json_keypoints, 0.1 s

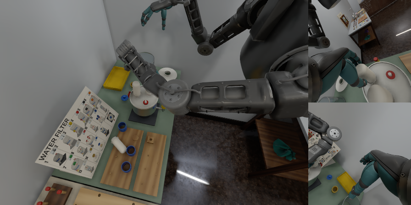R 509 -244 1254, 24 9 -97, 91 33 25, 96, tips 15 -12 123, 21 106 124, 4 106 125, -13 107 122. L 486 -20 1051, 0 0 -100, 96 26 0, 52, tips 16 -13 124, 23 -81 126, 7 -80 125, -10 -40 66. Base. Camera 374 519 1638, 8 -56 -82, -98 -19 3
{"right": {"points": [480.2, -254.7, 1369.7, 456.0, -263.2, 1238.9, 561.3, -224.4, 1268.4], "thumb": [15.1, -12.2, 123.0], "index": [21.1, 105.7, 124.2], "middle": [4.0, 106.3, 125.3], "ring": [-12.5, 106.7, 121.6]}, "left": {"points": [486.2, -20.8, 1171.4, 521.3, -10.8, 1051.5, 451.4, -29.9, 1051.3], "thumb": [15.6, -13.1, 124.4], "index": [23.5, -80.8, 125.8], "middle": [6.7, -80.4, 125.1], "ring": [-10.1, -40.3, 65.8]}, "base": [0.0, 0.0, 0.000]}

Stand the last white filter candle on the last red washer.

{"right": {"points": [480.3, -254.6, 1369.8, 456.1, -263.2, 1239.0, 561.4, -224.3, 1268.4], "thumb": [14.9, -12.0, 123.1], "ring": [-12.6, 106.7, 121.6]}, "left": {"points": [486.9, -15.6, 1204.3, 525.7, -5.3, 1084.6, 450.6, -26.5, 1083.9], "thumb": [14.6, -10.1, 124.4], "index": [23.5, -83.8, 125.8], "middle": [6.7, -83.5, 125.1], "ring": [-10.1, -39.8, 65.2]}, "base": [-0.2, 0.1, 0.000]}
